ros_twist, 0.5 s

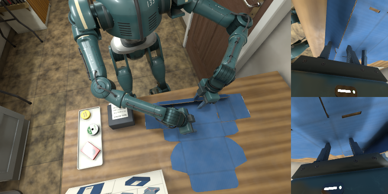R 560 111 818, 11 57 -81, -98 19 0, 59. L 475 177 855, 4 -28 -96, 98 -18 10, 47. Base. Camera 691 -132 1544, -44 9 -90, 32 94 -6

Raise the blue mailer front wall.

right_twist: {linear: {x: 0.000, y: 0.000, z: 0.000}, angular: {x: 0.00, y: 0.00, z: 0.00}}
right_gripper: {position: 0.060}
left_twist: {linear: {x: 0.021, y: 0.007, z: -0.025}, angular: {x: -0.06, y: 0.02, z: 0.00}}
left_gripper: {position: 0.046}
cmd_vel: {linear: {x: 0.000, y: 0.000}, angular: {z: 0.000}}
